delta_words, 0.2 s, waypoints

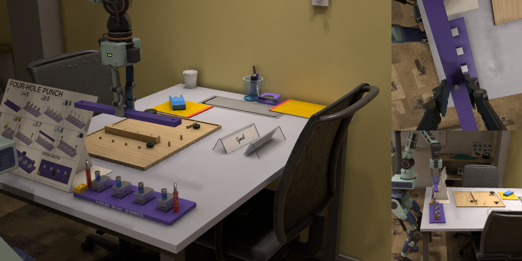R -202 469 1494, 0 100 0, 54 0 84, 32. Base. Camera 762, -1 34 94, 100 2 0

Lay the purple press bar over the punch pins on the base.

R down 65 away 1 tipaway 0 close 9 B500500500
